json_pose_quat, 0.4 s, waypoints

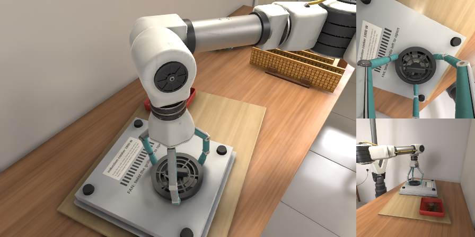R 529 16 69, 0 0 -100, -96 -28 0, 109, tips 0 -60 199, 52 31 199, -53 32 199. Camera 290 193 553, 54 -44 -72, -67 -74 -6
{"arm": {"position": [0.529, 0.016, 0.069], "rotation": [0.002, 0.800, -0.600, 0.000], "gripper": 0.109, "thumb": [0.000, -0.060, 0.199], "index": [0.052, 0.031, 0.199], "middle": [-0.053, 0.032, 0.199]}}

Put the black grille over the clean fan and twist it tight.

{"arm": {"position": [0.527, 0.016, 0.068], "rotation": [0.002, 0.474, -0.881, -0.002], "gripper": 0.095, "thumb": [0.000, -0.015, 0.192], "index": [-0.007, -0.002, 0.183], "middle": [0.005, -0.006, 0.183]}}
